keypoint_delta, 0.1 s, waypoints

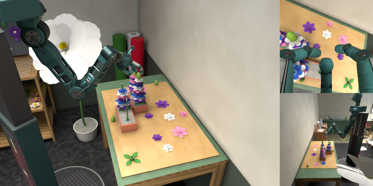R -23 630 1157, 62 77 16, 14 9 -99, 32, tips 0 -21 144, 26 15 153, 19 -11 99. Base. Camera 1731, -1 55 84, 100 1 0

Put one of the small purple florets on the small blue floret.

R500545500500500504501501495t500501500i501500501m500500501 B500500500
